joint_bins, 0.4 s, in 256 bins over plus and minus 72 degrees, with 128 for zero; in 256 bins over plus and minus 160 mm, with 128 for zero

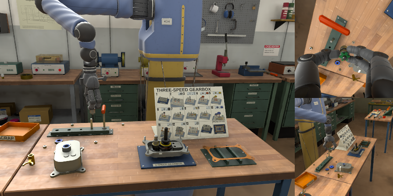R joints 94 67 -114 113 -70 -7 106, 626 -475 165, 2 1 -100, 88 47 2, 14, tips 0 -21 158, 15 16 160, -15 16 160. Torso joints 923. Base. Camera 1659 -273 552, -95 6 -31, 6 100 2

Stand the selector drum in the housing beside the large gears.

132 111 132 127 123 134 144 1 128 128 128 128 128 128 128 128 128 124 128 128 128
